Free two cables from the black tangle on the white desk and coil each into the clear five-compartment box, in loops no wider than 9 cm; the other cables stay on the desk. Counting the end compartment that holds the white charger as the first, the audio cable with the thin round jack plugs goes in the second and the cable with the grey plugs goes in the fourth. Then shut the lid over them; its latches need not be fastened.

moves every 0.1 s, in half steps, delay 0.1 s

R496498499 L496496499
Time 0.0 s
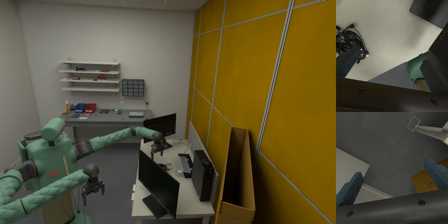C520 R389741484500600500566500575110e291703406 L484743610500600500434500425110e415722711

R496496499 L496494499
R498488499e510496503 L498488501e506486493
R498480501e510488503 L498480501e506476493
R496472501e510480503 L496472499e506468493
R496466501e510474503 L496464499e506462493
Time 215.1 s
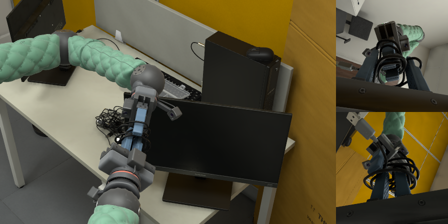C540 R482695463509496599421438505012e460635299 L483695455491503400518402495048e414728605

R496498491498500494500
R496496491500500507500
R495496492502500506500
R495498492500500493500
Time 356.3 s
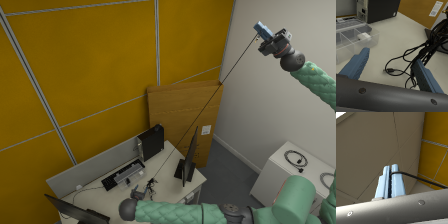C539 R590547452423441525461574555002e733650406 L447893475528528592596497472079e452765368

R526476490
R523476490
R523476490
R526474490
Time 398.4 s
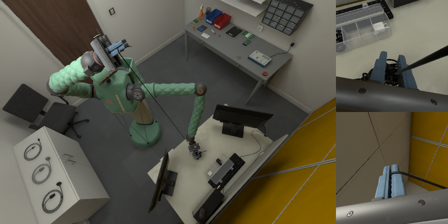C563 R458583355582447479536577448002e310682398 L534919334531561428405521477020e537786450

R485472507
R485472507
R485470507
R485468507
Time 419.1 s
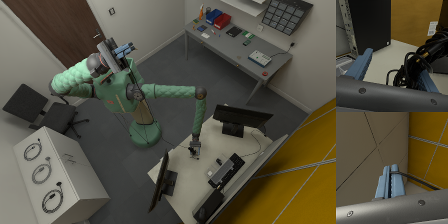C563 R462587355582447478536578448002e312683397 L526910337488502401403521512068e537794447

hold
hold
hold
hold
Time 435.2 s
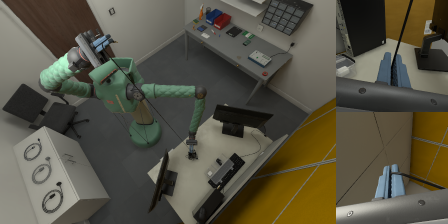C563 R447579356582448478536578449002e299678400 L517910341488502401403523512009e537793448

L499506506502500499497
hold
hold
hold
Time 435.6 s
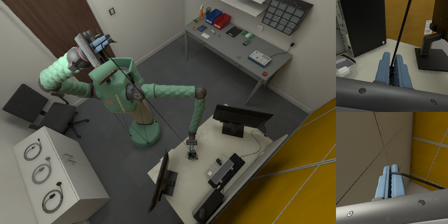C563 R447579356582448478536578449002e299678400 L517910342488502401404523512008e537793447

L500504503
hold
hold
hold
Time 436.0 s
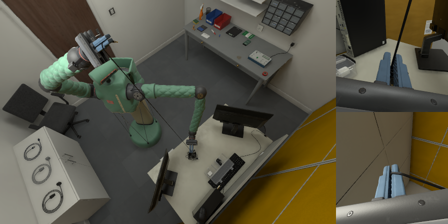C563 R447579356582448478536578449002e299678400 L517910341488502401404523512008e537793447

hold
hold
hold
hold
R489486506 L501510504
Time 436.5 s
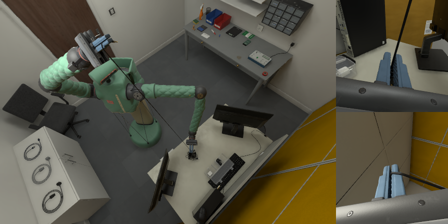C563 R447579356582448478536578449002e299678400 L517910341488502401404523512008e537793447

R488484504 L501514504
R487482506 L501516504
R487482506 L501516504
R487482506 L501518504
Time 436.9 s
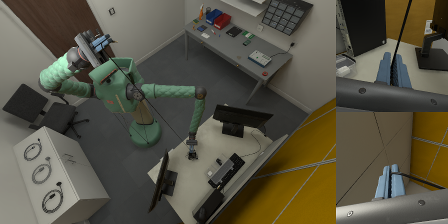C563 R446579356582448478536578449002e299678401 L518911341488502401404523512007e537795447

R485480504 L501520504
R484478505 L501520504
L504520505
R484476505 L504522505
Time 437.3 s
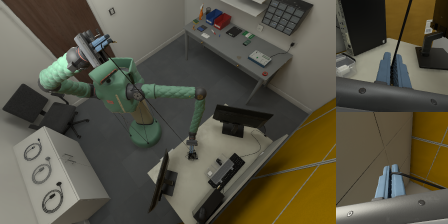C563 R446579356582448478536578450002e298678401 L518913341488501401404523512008e537797446

R484474505 L502522506
R482474506 L502524506
R482472506 L502524506
L501522507
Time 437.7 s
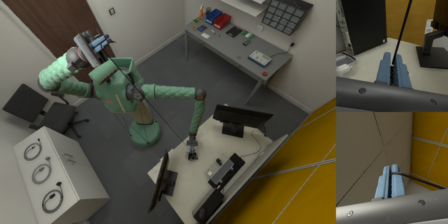C563 R446579356583448478536579450003e298677401 L519915341488501401404524512008e537798446

hold
hold
hold
hold
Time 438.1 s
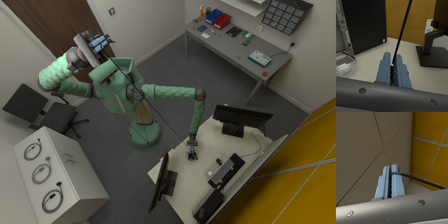C563 R446579356583448478536579450003e298677401 L519915341488501401404524512008e537799446

R487484506
R488496504
R491502505
R493506501
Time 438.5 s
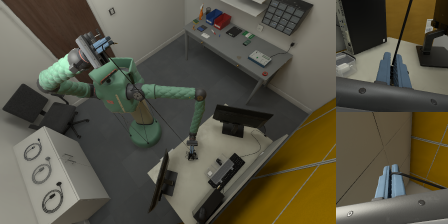C563 R446582357582448478536578450002e297678399 L519916341488501401404524512008e537799445

R496508501
R495508504 L501510504504498499504
R495502507
R494498505 L499506506503500500500
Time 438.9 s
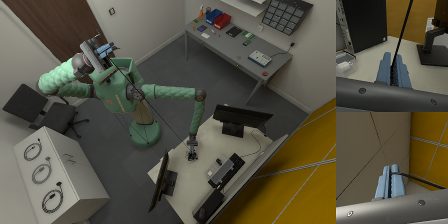C563 R447587356582447478536578449002e295680395 L519917341488502401404524512007e537799445

hold
hold
hold
R494490505
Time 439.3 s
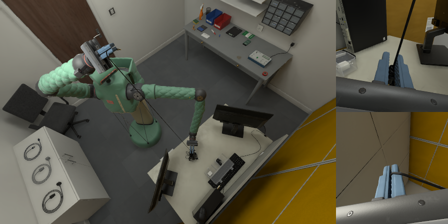C563 R447587356582447478536578449002e294681395 L519917341488502401403523512012e537799445

hold
R494490505
hold
hold
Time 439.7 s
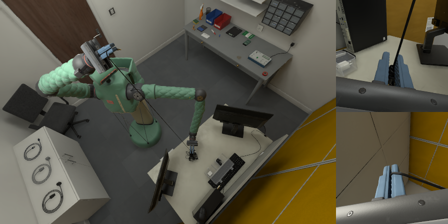C563 R447587356582447478536578449002e294681395 L519917341488502401403523512012e537799445

L498496501500500500500
hold
hold
L498502504
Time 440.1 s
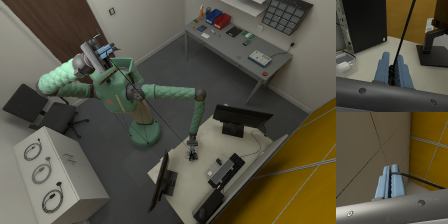C563 R447587356582447478536578449002e294681395 L519916341488502401403523512012e537799445

L498502504502500499506
hold
hold
hold
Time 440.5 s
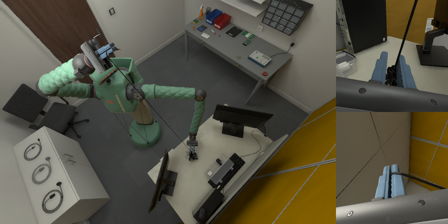C563 R447587356582447478536578449002e294681395 L519916341488502401403523512018e537799445

hold
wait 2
R494488505
R492482506
R491480505
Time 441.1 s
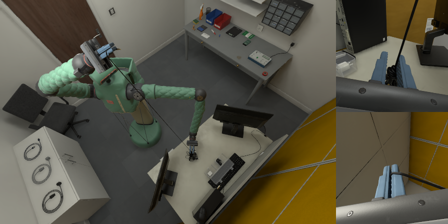C563 R447586356582447478536578449002e295680395 L519916341488502401403523512018e537799446

R491478505
R488476504
R488476504
R487474506
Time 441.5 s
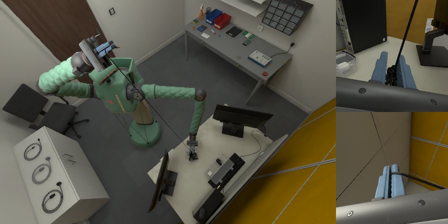C563 R447585356582448478536578449002e295679397 L519916341488502401403523512018e537799446

R487472506
R487472506
R487472506
R487470506
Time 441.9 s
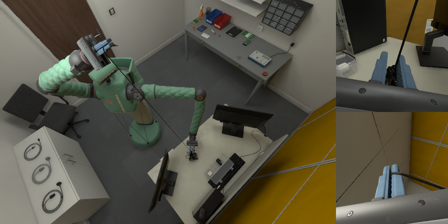C563 R446582357582448478536578449002e296679398 L519915341488501401403523512018e537798446

R485468504
R485468504
R484468502
R482466504
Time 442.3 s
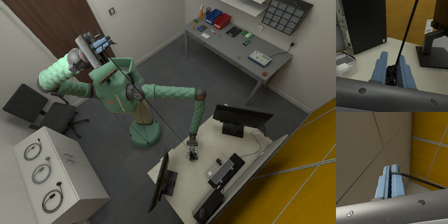C563 R446580356582448478536578450002e297678400 L519915341488501401403523512018e537798446

R482466504
R488456504
hold
hold
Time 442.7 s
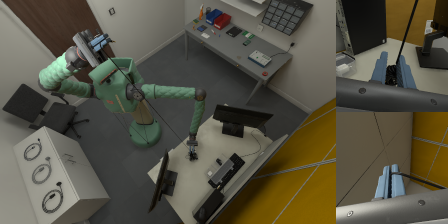C563 R446578356583448478536579450003e300677402 L519915341487501401403522512018e537798446

hold
R480472503
hold
hold
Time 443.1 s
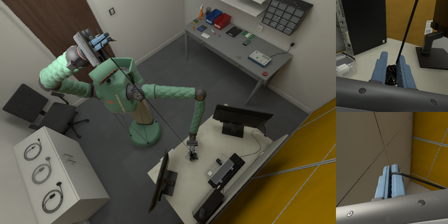C563 R446578356582448478536579450003e299677402 L519915341487500401403522512018e537798446

hold
hold
R488480507
R489488506
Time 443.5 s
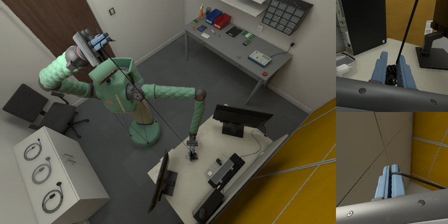C563 R446578356582448478536579450003e299677402 L519914341487500401403522512018e537798446

R490500503
R493512501
R498524501
R501532502
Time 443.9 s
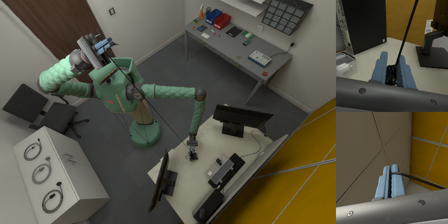C563 R447584356582447478536578449002e296680397 L519916341488501401403523512018e537799446

R504536505
R507538505
R509538505 L498504504502498506500
R507532505 L497504502503498513497
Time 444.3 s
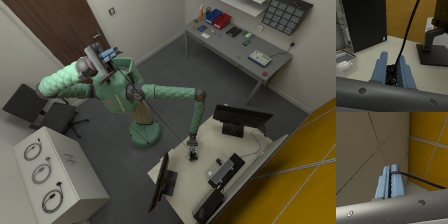C563 R449593356582447478536578448002e294683391 L519917341488502401403521512018e537799445

R502520503 L496502501503500520500
R497514505 L494498499504500528500
R492512506 L493498498505500532500
L493498498504498530500
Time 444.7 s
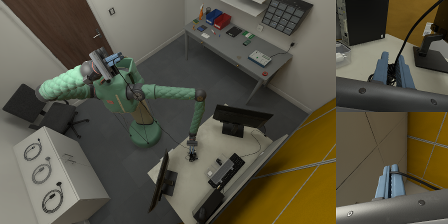C563 R450597356582447478536578448002e293685388 L519918341488503401401505512015e537800445

L494496499503498523500
L496496501501500517500
R497490505
R495482507 L500498503500500503500
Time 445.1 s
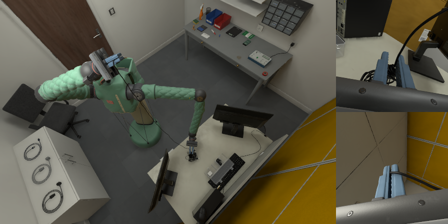C563 R449597356582447478536578448002e292685388 L518919340488503401401489512015e537801445

R492480506
R491480507
R488480504
R490478503
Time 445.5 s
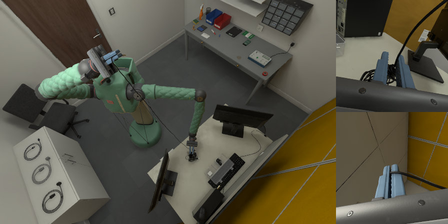C563 R448593356582447479536578448002e293683390 L518919341488503401401488511015e537801445

R491478505
R494480505
R492480506
R492478506
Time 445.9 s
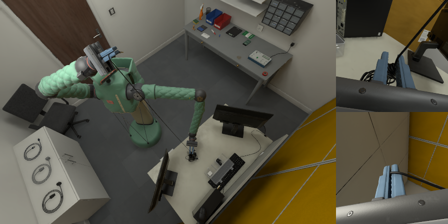C563 R448590356582448478536578448002e294682392 L518919340488503401401488511015e537801445

R489476506
R488474504 L497498502
R487474506
R488472507
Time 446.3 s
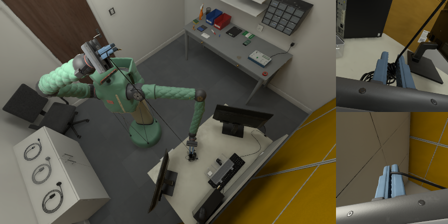C563 R447587356582448478536578449002e295681394 L518918340488502401401488512015e537800445

R487472506
R488472504
R488474504
hold
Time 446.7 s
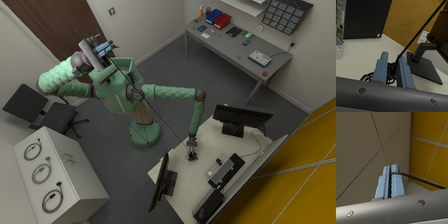C563 R447584356582448478536578449002e296680396 L518917340488502401401488512016e537800445

hold
hold
hold
hold
R491492505 L496490508
